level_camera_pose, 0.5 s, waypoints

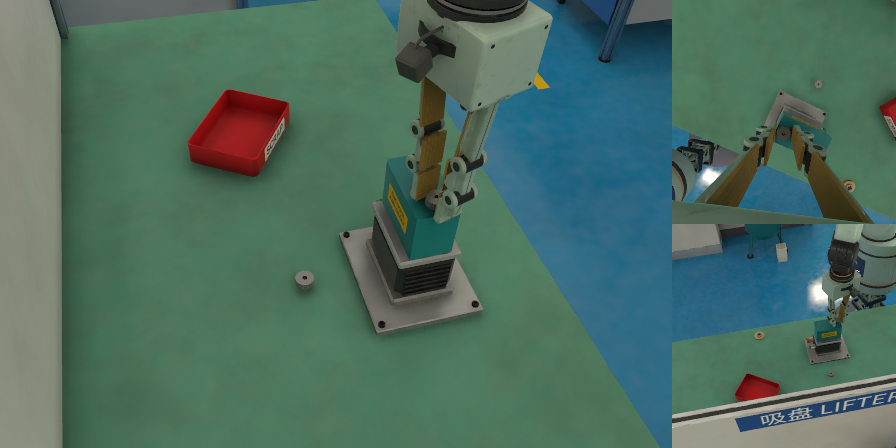R 136 531 556, 0 100 0, -54 0 84, 32. Base. Camera 732, 3 73 68, 100 -3 0
R534633389500600500446500584032 B500500500

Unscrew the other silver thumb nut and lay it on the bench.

R534633389500600500446500584018
